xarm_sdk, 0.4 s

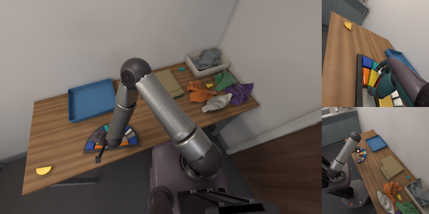R 229 498 29, 7 15 -99, 41 90 17, 32, tips 15 14 124, 16 78 125, 6 45 62, -10 43 56, -22 42 51. Base. Camera 7 152 803, 49 -4 -87, -7 -100 0
arm.set_servo_cartesian([228.9, 497.7, 29.2, 170.4, 0.0, 155.5])
arm.set_gripper_position(286)
arm.move_thumb(15.4, 14.4, 124.3)
arm.move_index(15.6, 78.2, 125.5)
arm.move_middle(6.2, 45.3, 62.3)
arm.move_ring(-10.0, 42.6, 56.0)
arm.move_little(-21.9, 41.8, 51.1)
base.move(0.0, 0.0, 0.0)

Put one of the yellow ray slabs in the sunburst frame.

arm.set_servo_cartesian([229.6, 497.6, 30.0, 170.5, 0.6, 155.5])
arm.set_gripper_position(361)
arm.move_thumb(15.2, 8.4, 124.4)
arm.move_index(15.4, 83.7, 125.6)
arm.move_middle(6.2, 45.4, 62.2)
arm.move_ring(-10.5, 42.1, 56.5)
arm.move_little(-21.5, 41.9, 51.3)
